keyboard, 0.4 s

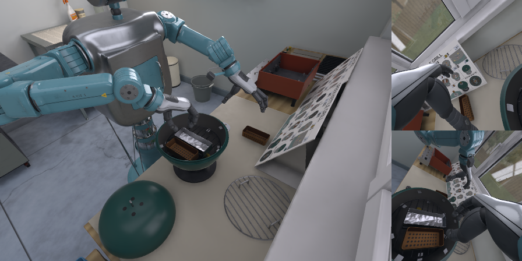R -64 420 473, 9 100 3, 94 -10 33, 33, tips 15 23 124, 23 71 125, 7 71 125. L 157 456 607, 0 100 0, -91 0 41, 96, tips 15 28 114, 22 -121 114, 4 -121 115. Base. Camera 1492, -4 68 73, 100 5 0

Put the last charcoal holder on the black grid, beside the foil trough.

R> r1 x1 B 29 -5 10.6
